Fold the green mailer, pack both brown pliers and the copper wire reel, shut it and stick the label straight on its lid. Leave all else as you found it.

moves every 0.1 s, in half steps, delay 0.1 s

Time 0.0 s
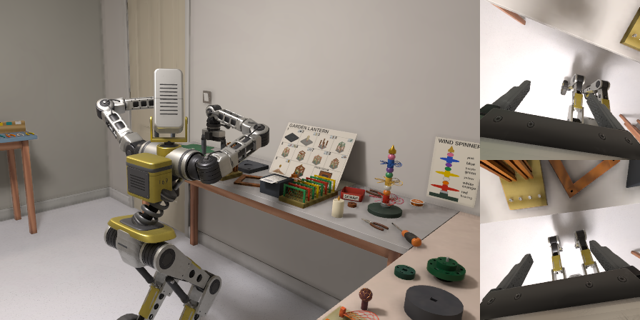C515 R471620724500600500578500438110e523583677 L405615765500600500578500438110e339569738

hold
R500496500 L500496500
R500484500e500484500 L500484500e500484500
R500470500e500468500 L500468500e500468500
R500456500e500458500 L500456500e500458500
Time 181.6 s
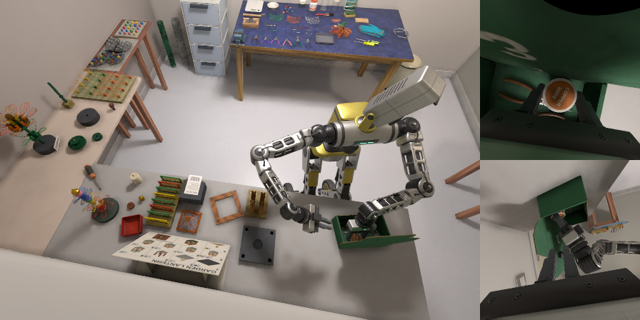C559 R593760318589542482520500598014e516734394 L631797309502593464400500495058e697748356

L500546494
L499526496
L500512500
L500504500500500500510
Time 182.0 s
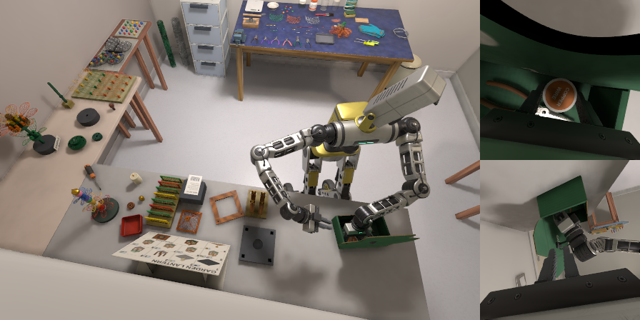C559 R593760318589542482520500598014e516734394 L631806308502593464400500495058e696753357

L500502500500498500508
hold
hold
hold
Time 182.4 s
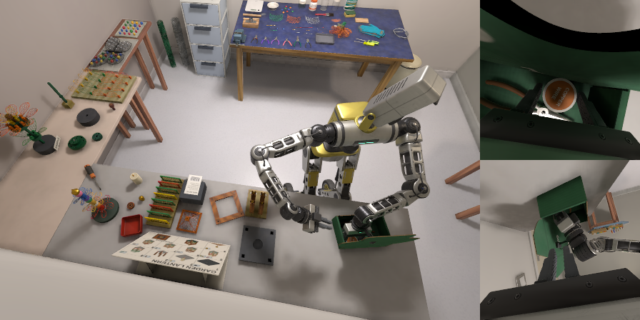C559 R593760318589542482520500598014e516734394 L631806308502593464400500494066e696753357

hold
L501464502
L500428506
L501420510
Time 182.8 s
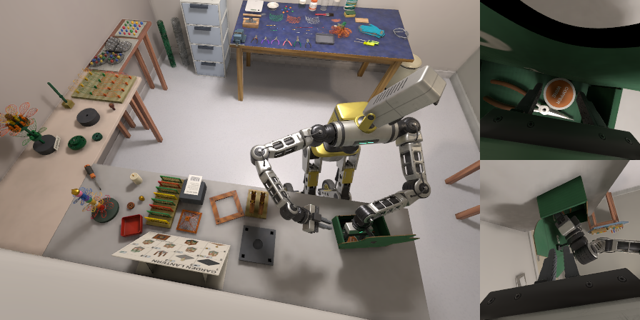C559 R593760318589542482520500598014e516734394 L631801309502593464400500494066e696752357

L505438513
L505446515e508472493
L506450517503498501500e511472494
L510462518510492509500
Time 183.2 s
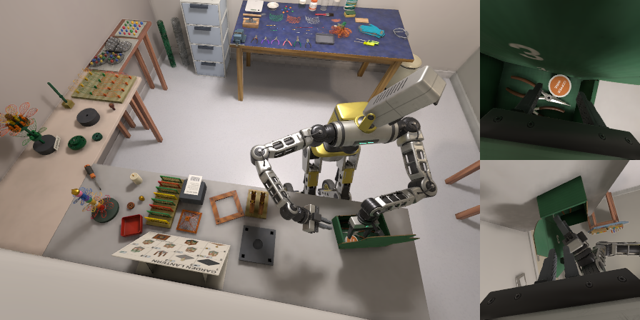C559 R593760318589542482520500598014e516734394 L632787312502593464400500494066e698746355

L517478518517482518500
L528482520520476523500
L531478523520476523500
L534476526520478523500
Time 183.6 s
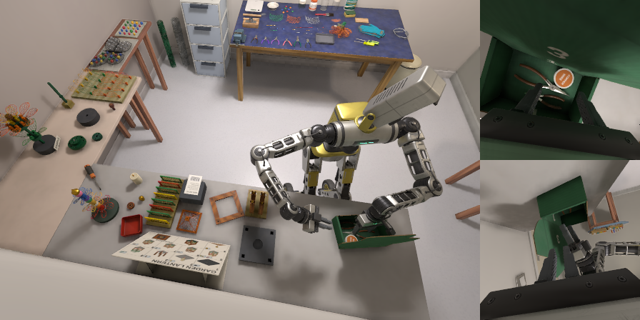C559 R593760318589542482520500598014e516734394 L636781316493597475403488480066e704745355

L534476524522478522500
L535476522523476524500
L536476519520476523500
L537476515520476523500
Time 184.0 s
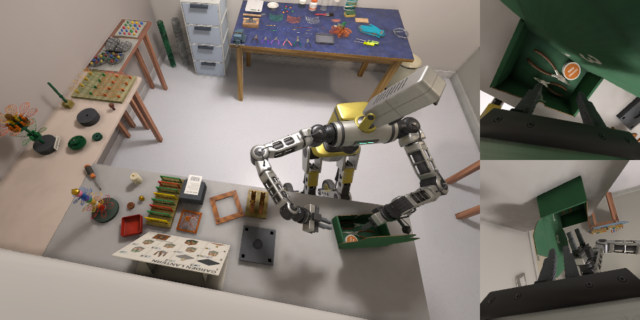C559 R593760318589542482520500598014e516734394 L644776321479597488411476460066e714748358

L535474511520476523500
L537474509520478523500
L538476506520478523493
L539476502522476522500
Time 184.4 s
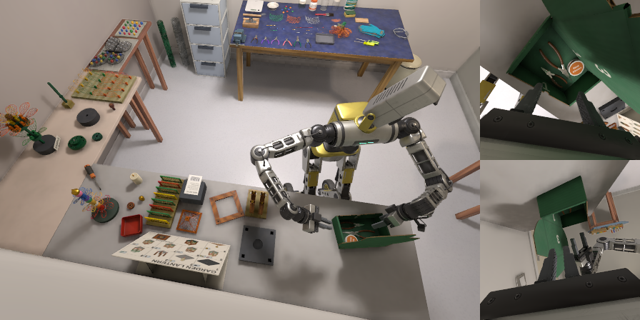C559 R593760318589542482520500598014e516734394 L653770324462593499426469440061e725752363

L540474499523476524493
L539474497521478525500
L539476497520478523493
L539476497520476523500
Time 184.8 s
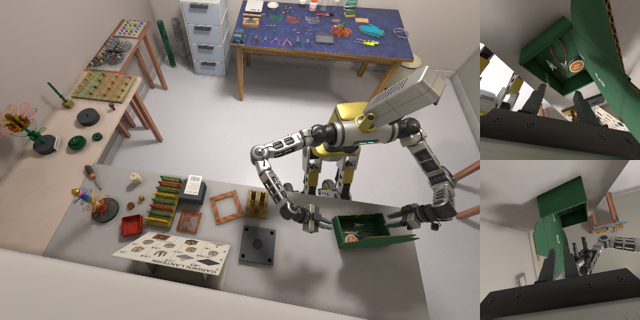C559 R593760318589542482520500598014e516734394 L660765323448585504442468425047e730754366

L539474497520476523493
L539474495520478523500
L539474495520478523494e531500521
L539474491520476523500e529502522
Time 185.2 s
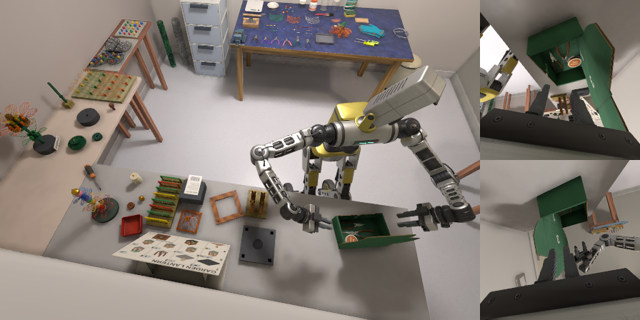C559 R593760318589542482520500598014e516734394 L670759322431573506464474411034e739756372

L540472486520476523500
L535476478520476523500
R499500496 L530478471520478523500
R500502481 L522482461520478523500
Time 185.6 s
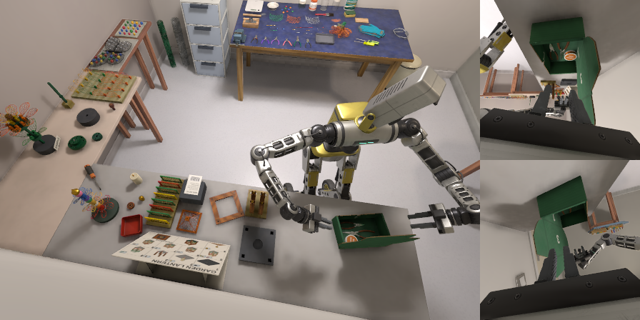C559 R593760318589542482520500598014e516734394 L677754319421561504482482403034e742757375

R500502464 L516484454520476523500
R500502449 L504490450520476523500
R498502439e524502447 L492496452520478521500
R499504435 L478506459513486514500
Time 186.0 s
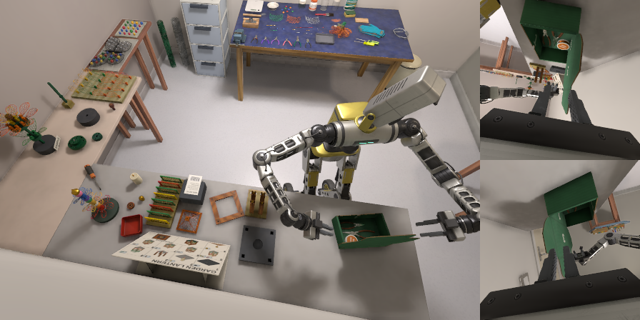C559 R593761307589542482519500598014e520736385 L679751308411545497503498400034e739758373

R501504434 L467514471
R506506437 L459518484
R514508442 L455520492
R532512457 L454522497
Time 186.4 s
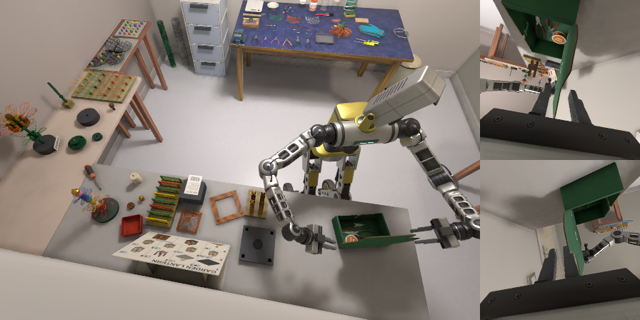C559 R594762295589542483519500598014e525737376 L672754304409542496505500400034e735759371

R549514475 L457522498
R548514492500500500500 L462518500
R538512500 L472512499
R520508502 L485506499
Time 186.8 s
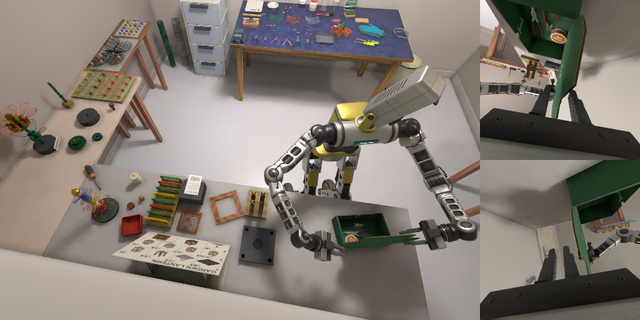C559 R603764291589542483519500598014e531739369 L663758303409542495505500400034e731762370

hold
hold
hold
L500500500500500500493
hold
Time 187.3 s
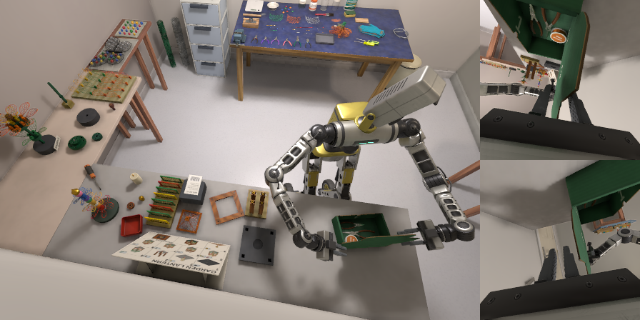C559 R604765291589542483519500598014e532739368 L662758303410542495505500400034e730762370

L500500500500500500493
hold
L500500500500500500493
hold
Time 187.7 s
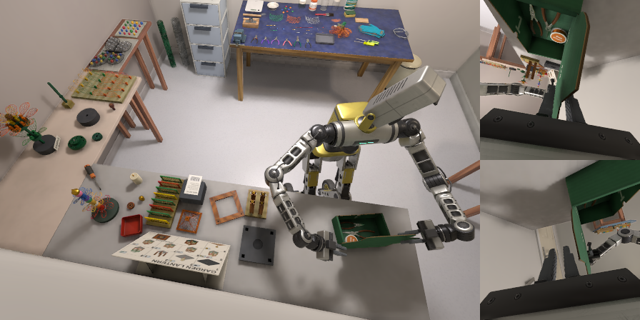C559 R604765291589542483519500598014e532739368 L662758303410542495505500400020e730762370

L500500500500500500495
hold
L500500500500500500497
hold
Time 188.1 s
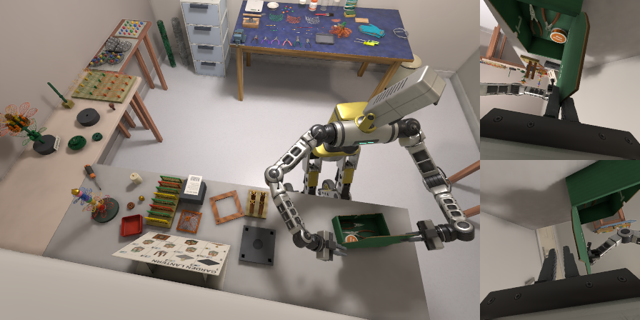C559 R604765291589542483519500598014e532739368 L662758303410542495505500400002e730762370

hold
hold
R500500530500494500514 L500500500500500500497
R503500558500486500538
R517500556500482500500
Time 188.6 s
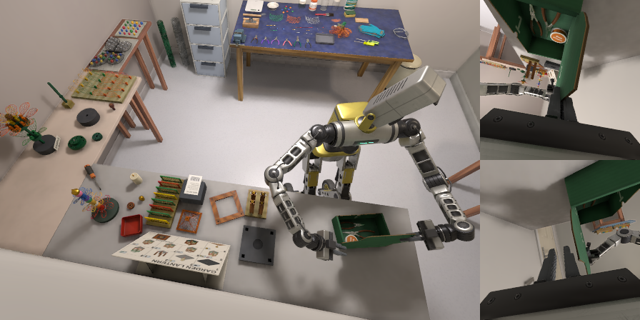C559 R605765293589542484518500598028e531739370 L662758303410542495505500400002e730762370

R534500539500478500511 L503500497500498500504
R551500525500474500500
R559500518500472500495e537500460
R565500512500482500500e533494466
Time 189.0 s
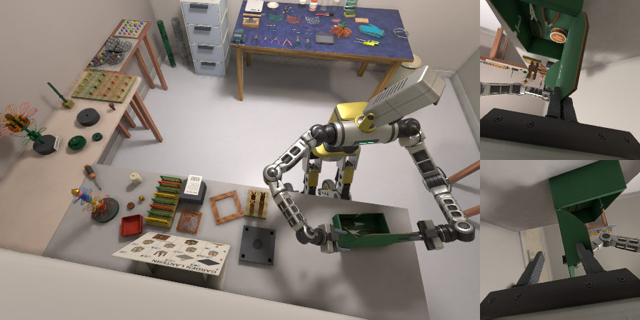C559 R611765302591542498503500600063e531740369 L662758304409542497503500400002e730762369

R565500503500494500493e527498474
R558498495500500500493
R548500486500502500493
R530500483500500500493
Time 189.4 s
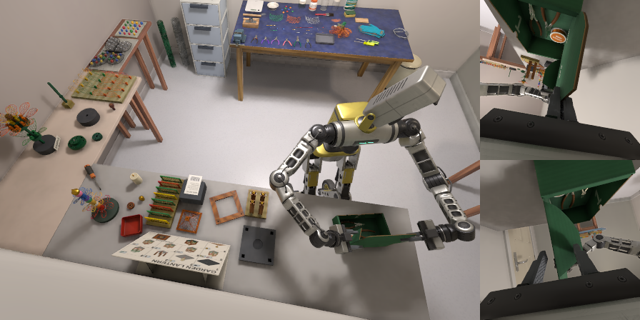C559 R624765303591542505494500600051e538740363 L662758303409542496505500400002e730762370

R517500488500500500493
R508500497500502500493
R502500506500502500493
R498500507500500500493
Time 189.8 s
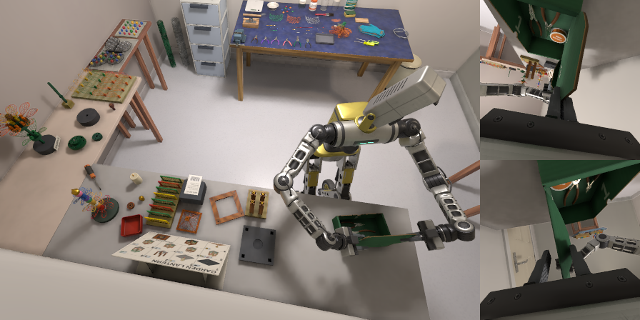C559 R628765301590542505494500600037e541740360 L662758303410542495505500400002e730762370

R499500503500500500493
R500500500500500500493
R499500498500500500493
R499500498500500500493
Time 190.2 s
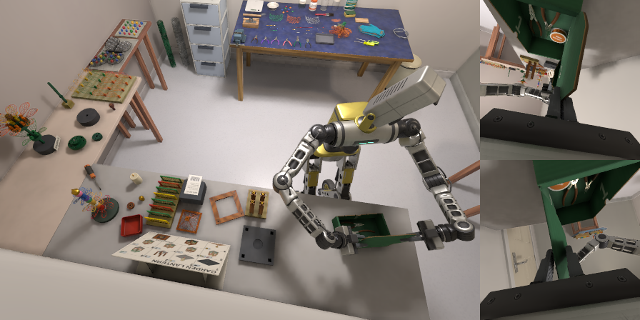C559 R628765302590542505494500600023e540740360 L662758303410542495506500400002e730763370

R499500498500500500493
R500500500500500500494
R500500500500502500496
R500500500500502500496
